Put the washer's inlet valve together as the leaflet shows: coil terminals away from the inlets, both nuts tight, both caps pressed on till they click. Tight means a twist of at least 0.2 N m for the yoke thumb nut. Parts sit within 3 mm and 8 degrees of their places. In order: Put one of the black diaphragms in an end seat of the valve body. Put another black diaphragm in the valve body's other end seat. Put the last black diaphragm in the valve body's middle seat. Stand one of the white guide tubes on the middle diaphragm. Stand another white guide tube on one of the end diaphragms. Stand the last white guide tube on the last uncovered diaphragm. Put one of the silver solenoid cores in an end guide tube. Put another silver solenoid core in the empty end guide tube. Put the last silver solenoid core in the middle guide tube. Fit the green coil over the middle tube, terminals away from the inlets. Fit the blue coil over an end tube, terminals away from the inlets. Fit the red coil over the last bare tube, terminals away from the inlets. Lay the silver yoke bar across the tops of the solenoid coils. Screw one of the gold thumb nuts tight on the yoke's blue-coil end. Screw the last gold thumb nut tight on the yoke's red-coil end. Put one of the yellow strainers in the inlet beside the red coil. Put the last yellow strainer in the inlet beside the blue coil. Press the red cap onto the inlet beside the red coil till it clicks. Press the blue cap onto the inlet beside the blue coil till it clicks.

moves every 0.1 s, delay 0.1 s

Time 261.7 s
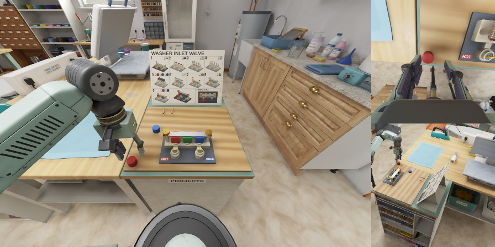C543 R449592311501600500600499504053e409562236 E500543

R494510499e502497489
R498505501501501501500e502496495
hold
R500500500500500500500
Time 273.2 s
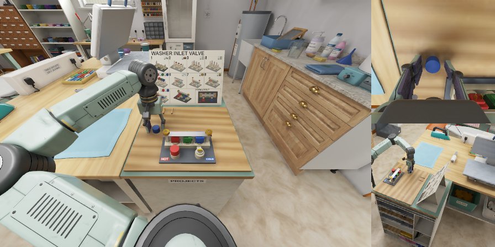C543 R463601352500600500600500501053e414559278 E500543

R500500500500500500460
R500500500500500500460
R500500500500500500460
R500500500500500500460
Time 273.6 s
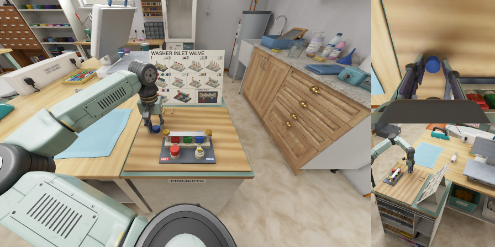C543 R463602352500600500600500501033e414559278 E500543

R500500500500500500467
hold
hold
hold
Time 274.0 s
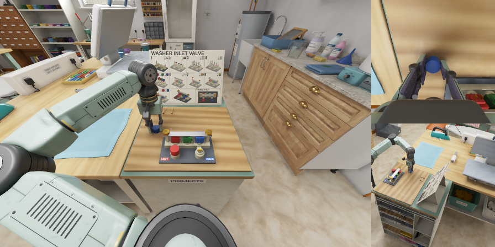C543 R463602352500600500600500501032e414559278 E500543

hold
R501488499
R504476498
R510464493
R516461488e508476499
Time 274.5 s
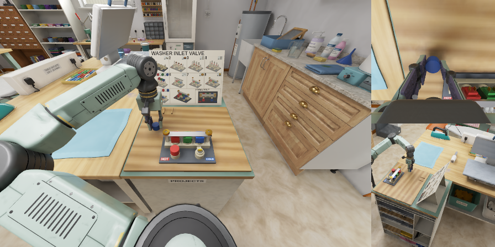C543 R465593351500600500600500501032e416555278 E500543

R524461482e509474498
R530466478e509477499
R535475474e508481499
R539482472e508483500
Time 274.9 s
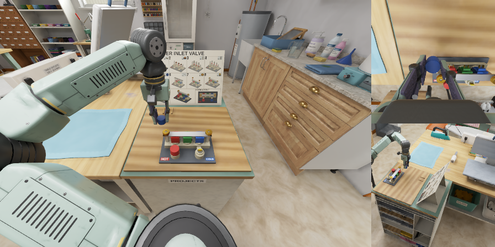C543 R476579342500600501600500501032e419545277 E500543

R541490470e508485501
R541498471e508487503
R542504470e508488504
R541508470e507497513
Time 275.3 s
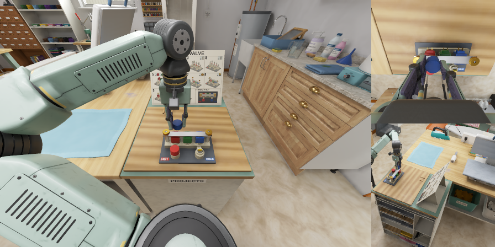C543 R494577329499600501600501501032e423538278 E500543

R537513473e505506520
R533518476e506506520
R525520482e504510519
R517518488e502515520
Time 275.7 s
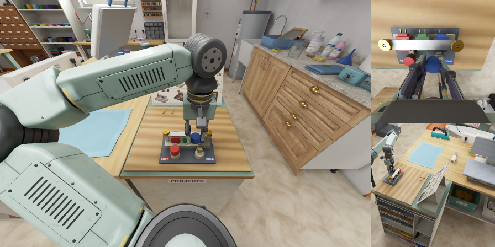C543 R508584319499600500600501501032e426540286 E500543

R509515494e500514515
R504511498
hold
R500502499
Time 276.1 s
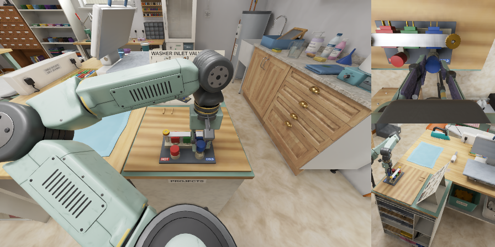C543 R510588318500600500600500501032e426544290 E500543

R500500500
hold
hold
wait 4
R500503500
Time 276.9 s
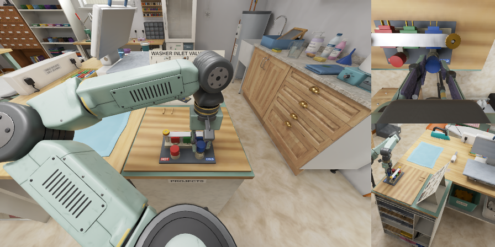C543 R510588318500600500600500501032e426544290 E500543

R500505499
R500506500
R500506500
R500507500
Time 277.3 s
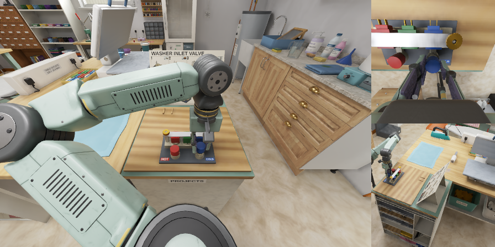C543 R510590317500600500600500501032e425545290 E500543

R500507500
R500506500
R500504500
hold
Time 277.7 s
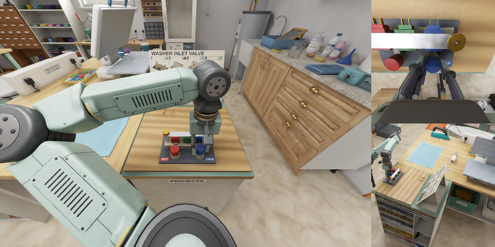C543 R510593317500600500600500501032e425546290 E500543

hold
hold
R500502500
R500504500
R500505500
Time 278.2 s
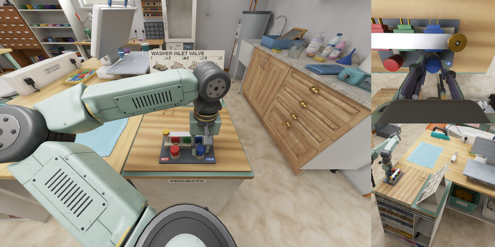C543 R510594317500600500600500501032e425546290 E500543

R500505500
R500505500
R500506500
R500506500
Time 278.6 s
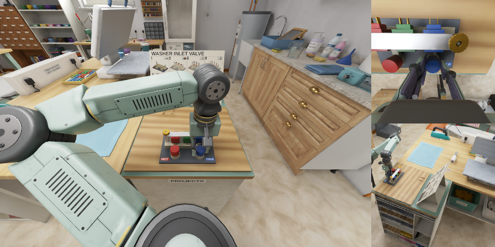C543 R510594318500600500600500501032e425547291 E500543

hold
R500503500
R500500500
R500499500
R500497500
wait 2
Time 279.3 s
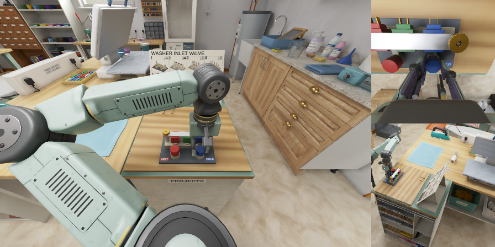C543 R510594317500600500600500501032e425547290 E500543

R500498500
R500499500500500500515
R500500500
hold
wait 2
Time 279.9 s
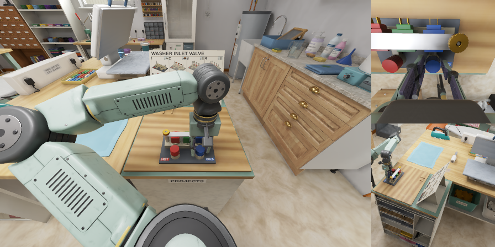C543 R510594317500600500600500501046e425547290 E500543

hold
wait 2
R500489499
R500478497
R500467494e504485493
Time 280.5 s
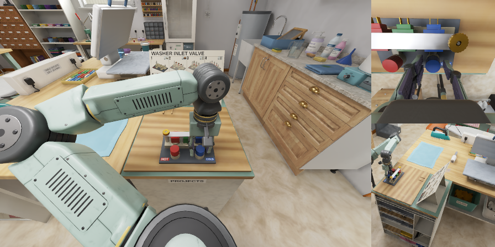C543 R510591317500600500600500501047e425545290 E500543

R500461491500500500540e505482491
R500459490500500500540e506483492
R500462489500500500540e506485494
R500469490500500500540e505487495
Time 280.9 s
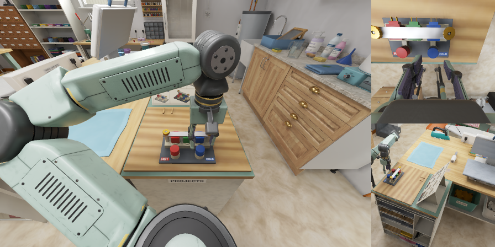C543 R510575313500600501600500501057e427538286 E500543

R500476492499500500540e504490497
R500486495499500500540
R500493496500500500540
R500498498500500500533
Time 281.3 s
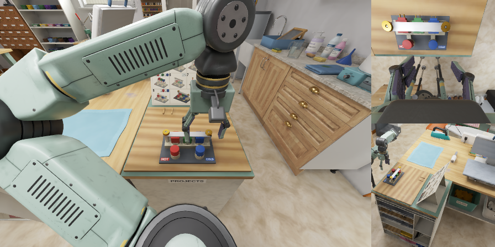C543 R510567310501600500600499501092e428536285 E500543

hold
hold
hold
hold
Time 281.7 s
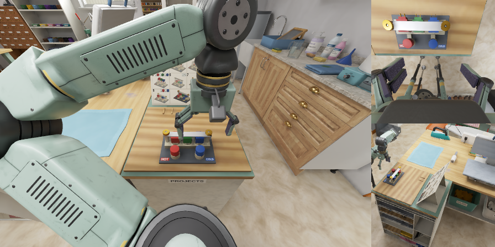C543 R510566310500600500600500501120e428536285 E500543

hold
hold
hold
hold
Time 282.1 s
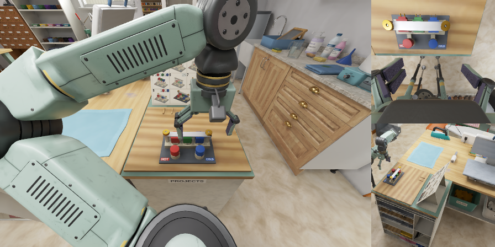C543 R510566310501600500600499501120e428536285 E500543

hold
hold
hold
hold
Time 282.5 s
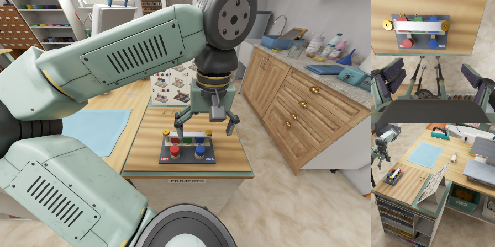C543 R510566310501600500600499501120e428536285 E500543

done
